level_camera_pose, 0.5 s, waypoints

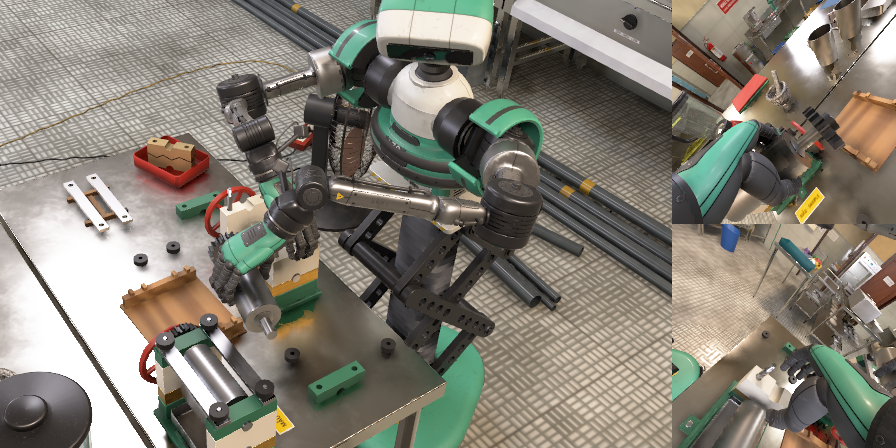R -4 1021 1230, 2 100 0, 68 -1 -73, 60, tips 15 9 125, 21 84 126, 4 84 125, -13 85 121, -28 87 109. L -85 947 1016, 1 100 0, 94 -1 33, 40, tips 19 -18 124, 21 -74 125, 4 -72 126, -13 -74 122, -28 -77 109. Base. Camera 1183, 5 62 78, 100 -7 0
R499755557502600500568499427060t500500500i500500500m500500500r500500500l500500500 L479737504501600500594499533040t500500500i500500500m500500500r500500500l500500500 B500500500

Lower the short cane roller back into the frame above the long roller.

R499747558502600500559499419084t500486500i500514500m500514500r500514500l501509498 L479735504501600500594500533025t502449477i499531490m501516494r500507498l501503500
